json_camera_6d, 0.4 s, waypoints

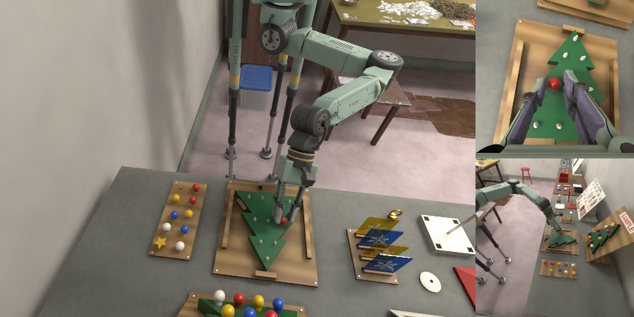R 121 143 637, -19 95 26, -98 -16 -16, 28. Camera 1392, 4 -67 -74
{"arm": {"position": [0.121, 0.143, 0.637], "rotation": [0.108, 0.284, -0.953, -0.975, -0.155, -0.157], "gripper": 0.028}}

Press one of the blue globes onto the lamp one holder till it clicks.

{"arm": {"position": [0.060, 0.121, 0.606], "rotation": [0.109, 0.284, -0.953, -0.975, -0.156, -0.157], "gripper": 0.028}}
